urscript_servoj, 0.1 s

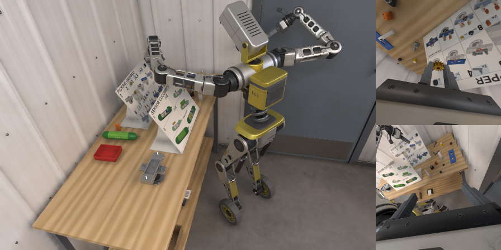R joints 88 126 -49 124 -31 80 -18, 237 -342 1223, 51 59 -62, 58 -77 -26, 110. L joints 103 44 -87 70 -92 85 19, 601 294 1102, 34 -4 -94, 13 99 0, 26. Torso joints 423. Base. Camera -811 993 1883, 65 -42 -63, -59 -80 -7
servoj([1.5302, 2.2024, -0.8483, 2.1626, -0.5370, 1.4002, -0.3120]) # right
rq_move(0) # right
servoj([1.7915, 0.7623, -1.5252, 1.2246, -1.6022, 1.4838, 0.3355]) # left
rq_move(195) # left
set_torso([0.423])
set_base([0.000, 0.000, 0.0000])

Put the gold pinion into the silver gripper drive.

servoj([1.5283, 2.2001, -0.8465, 2.1648, -0.5383, 1.3966, -0.3093]) # right
servoj([1.7916, 0.7658, -1.5245, 1.2291, -1.6017, 1.4846, 0.3368]) # left
rq_move(254) # left
set_base([0.000, 0.000, 0.0833])
